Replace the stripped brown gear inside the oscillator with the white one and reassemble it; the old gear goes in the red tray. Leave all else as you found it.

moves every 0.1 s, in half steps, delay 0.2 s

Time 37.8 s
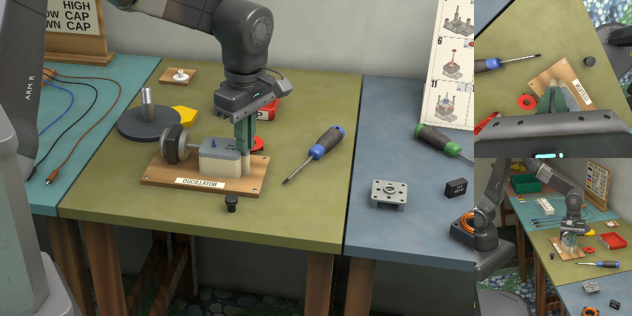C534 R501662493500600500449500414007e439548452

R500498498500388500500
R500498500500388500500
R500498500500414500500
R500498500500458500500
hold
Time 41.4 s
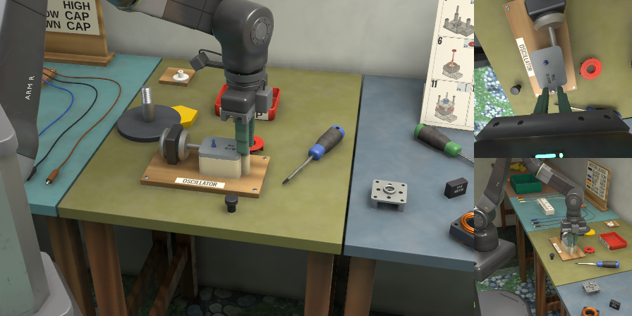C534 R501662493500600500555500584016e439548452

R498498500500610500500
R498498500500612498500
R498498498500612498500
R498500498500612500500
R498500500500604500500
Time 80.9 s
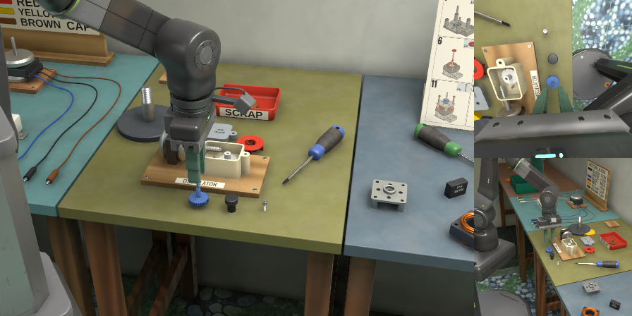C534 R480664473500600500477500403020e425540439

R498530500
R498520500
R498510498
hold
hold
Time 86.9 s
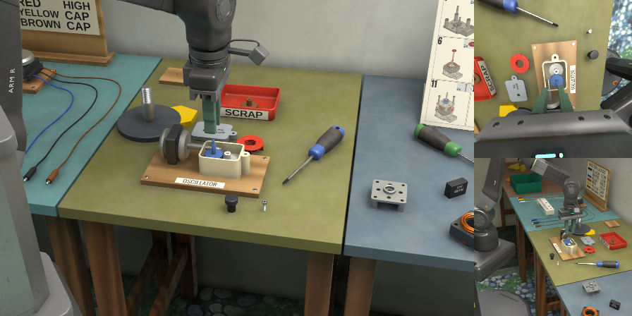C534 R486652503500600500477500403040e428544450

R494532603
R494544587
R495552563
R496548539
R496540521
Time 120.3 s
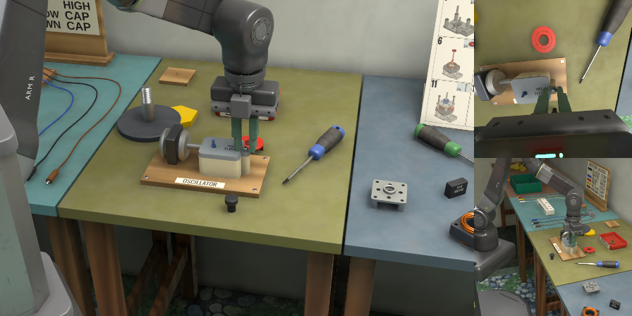C534 R501662493500600500600500498016e439548452

R498500498500388500500
R498500500500388500500
R498498500500388500500
R498498500500388500500
R498498498500388500500
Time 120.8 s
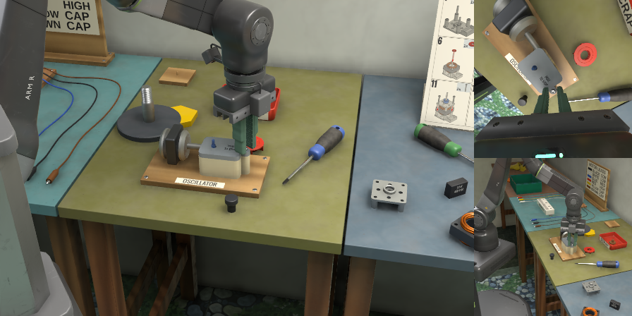C534 R501662493500600500552500586016e439548452

R500500498500388500500
R500500498500388500500
R498498500500390500500
R498498500500390500500
R498498500500388500500
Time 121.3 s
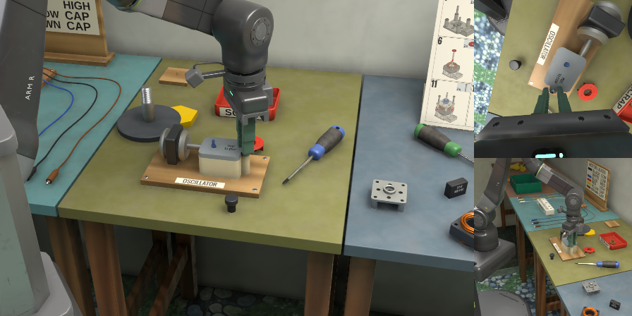C534 R501662493500600500452500587016e439548452

R498500498500388500500
R498498498500388500500
R498498498500388500500
R500498500500388500500
R500500500500388498500
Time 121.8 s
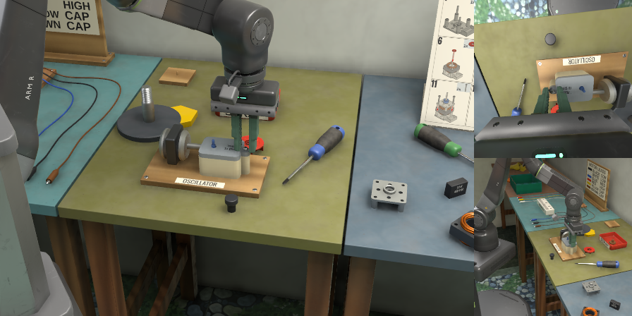C534 R501662493500600500400500502016e439548452

R498500500500388498500
R498498498500388500500
R498498498500388500500
R498500500500388500500
R498498500500388500500
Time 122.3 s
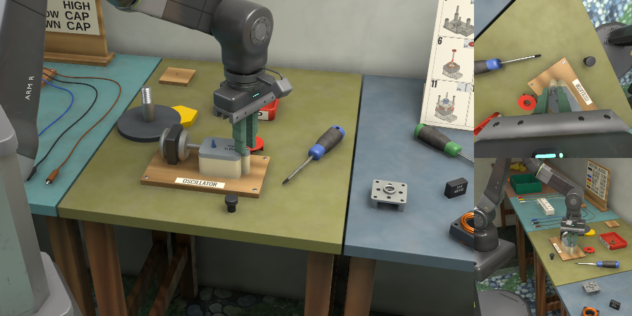C534 R501662493500600500448500414016e439548452

R500498500500390500500
R500498498500390500500
R498500498500412500500
R498500498500456500500
hold
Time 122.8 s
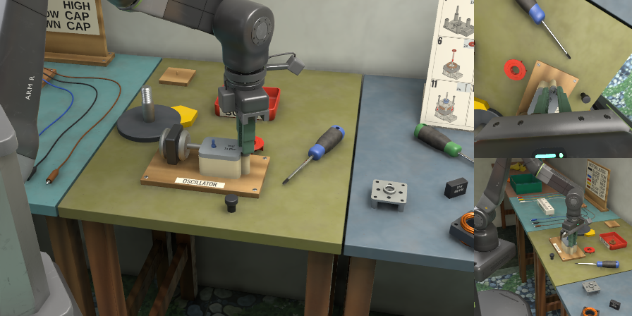C534 R501662493500600500546500411016e439548452

R498498500
R498498500500502500484
hold
hold
hold
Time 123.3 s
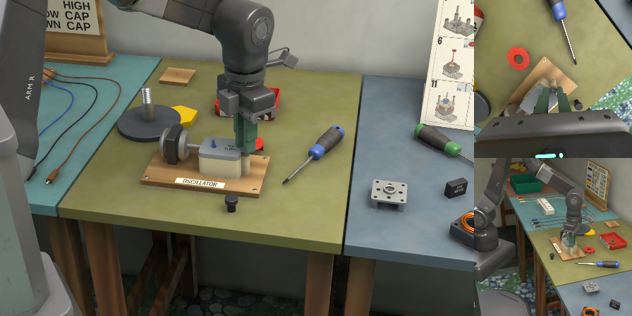C534 R501662493500600500555500417016e439548452

hold
hold
R498500498500524498500
R498500498500570498500
R498500500500600500500
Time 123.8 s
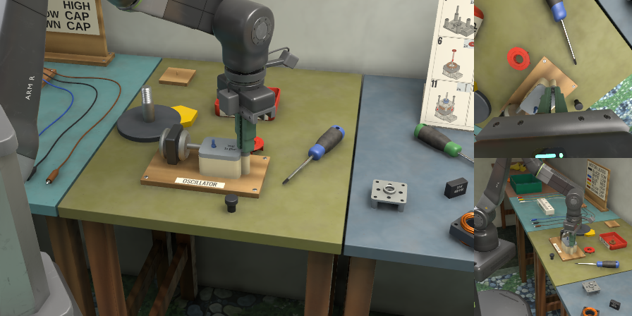C534 R501662493500600500549500413007e439548452

R498500500500610500500
R498500500500612500500
R498500500500612500500
R498500500500612500500
R498500500500612500500
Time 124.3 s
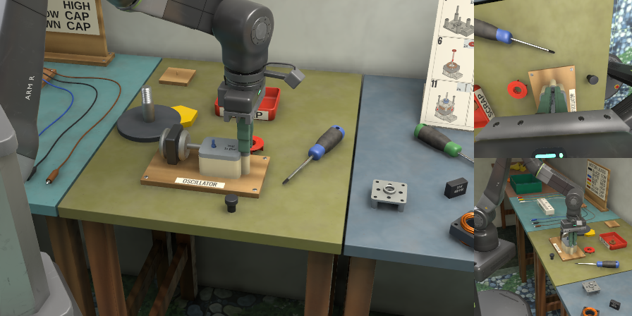C534 R501662493500600500454500411007e439548452

R498500500500612500500
R498500500500612498500
R498500500500612498500
R498500500500612500500
R500500500500612500500
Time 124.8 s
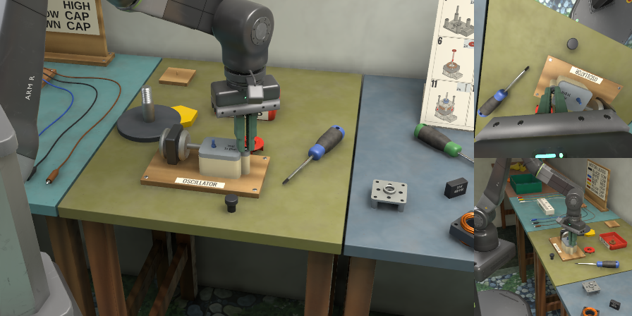C534 R501662493500600500400500496007e439548452

R500500500500610498500
R498500500500610498500
R498500500500612500500
R498500500500612500500
R498500500500612500500
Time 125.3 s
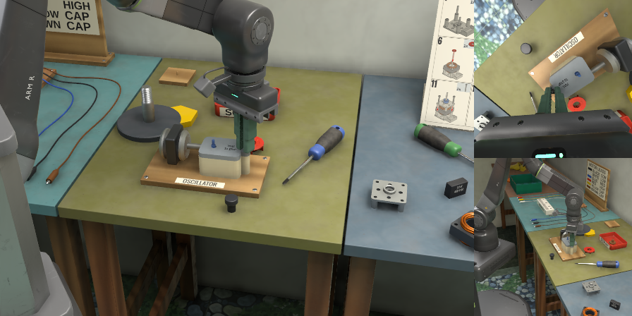C534 R501662493500600500438500578007e439548452

R498500500500612500500
R500500500500612500500
R500500500500612500500
R500500500500612500500
R498500500500612500500
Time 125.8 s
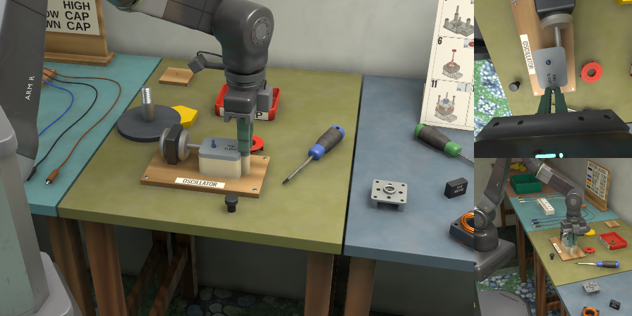C534 R501662493500600500547500589007e439548452

R498500498500612500500
R498500498500612500500
R498500498500612500500
R498500498500612500500
R498500498500612500500
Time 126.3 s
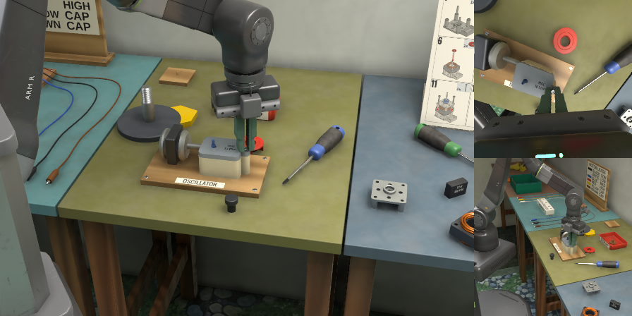C534 R501662493500600500600500504007e439548452

R498500498500586500500
R498500498500542500500
hold
hold
R498500498500500500510
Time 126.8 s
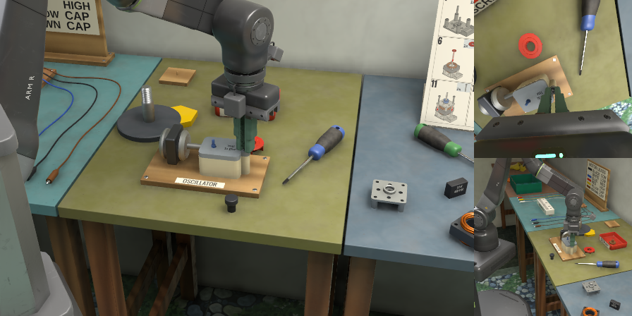C534 R501662493500600500584500446007e439548452

R498500498500500500509
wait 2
R500498500
hold
R500498500500492500500
R498500500500454500500
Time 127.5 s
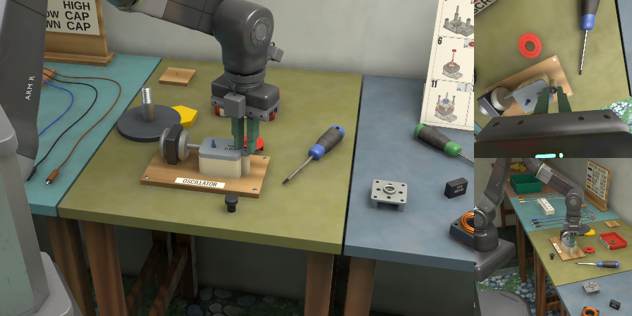C534 R501662493500600500584500446016e439548452

R498500500500412500500
R498498498500392500500
R498498498500388500500
R498498498500388500500
R498500500500388500500
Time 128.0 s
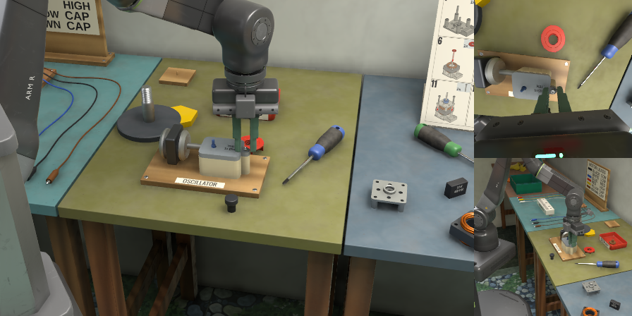C534 R501662493500600500598500519016e439548452

R498498500500388500500
R500498500500388500500
R500498498500388500500
R498500498500388500500
R498500500500388500500
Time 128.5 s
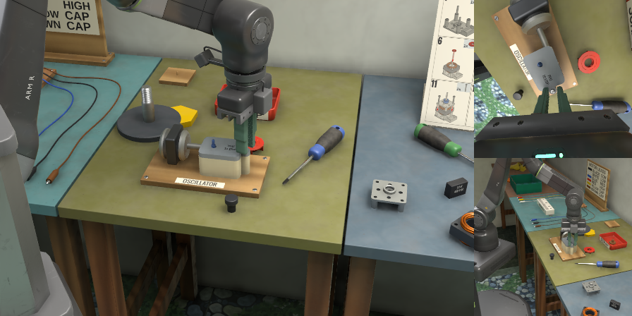C534 R501662493500600500533500595016e439548452

R498498500500388500500
R498498500500390500500
R498498498500390500500
R498500498500388500500
R500500498500388500500
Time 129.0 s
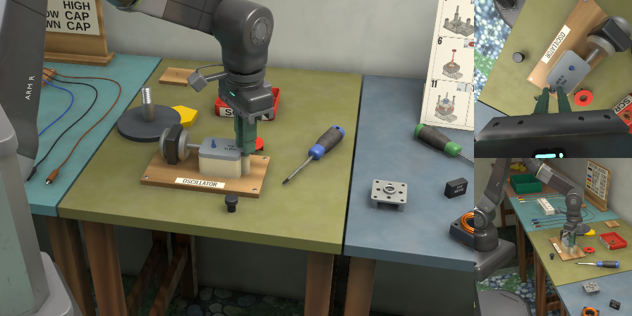C534 R501662493500600500435500576016e439548452

R500500500500388500500
R498498500500388500500
R498498500500388500500
R498498498500388500500
R498500498500388500500
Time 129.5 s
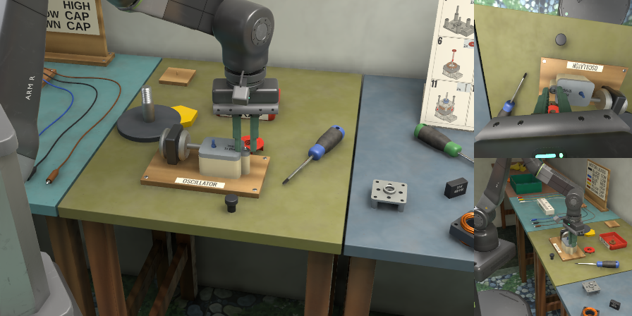C534 R501662493500600500402500481016e439548452

R498498498500388498500
R498498500500388498500
R498498500500388500500
R500500500500388500500
R500500498500390500500
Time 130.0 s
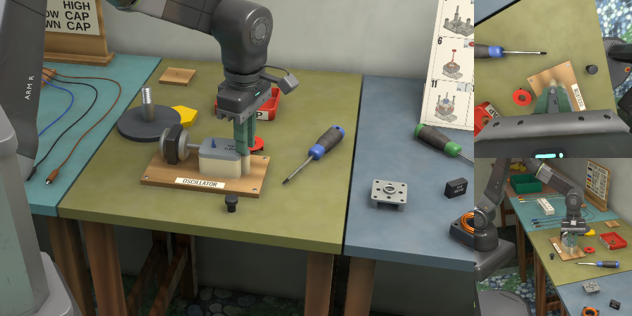C534 R501662493500600500468500405016e439548452

R498498498500390500500
R498498500500396500500
R498498500500434500500
R498500498500476500500
hold
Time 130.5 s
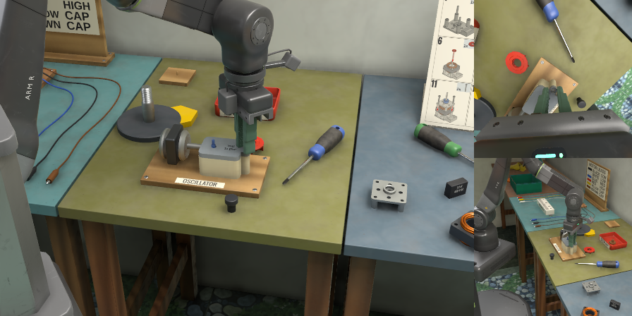C534 R501662493500600500554500416016e439548452

R500498500500500500484
R500498500
hold
hold
hold
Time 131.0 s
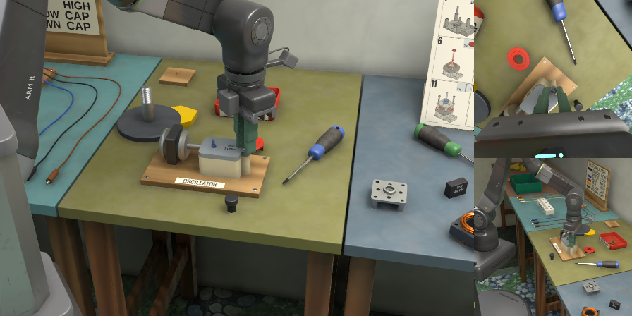C534 R501662493500600500556500417008e439548452

hold
R498500498500508500500
R498500498500546500500
R498500498500586500500
R498500498500604500500
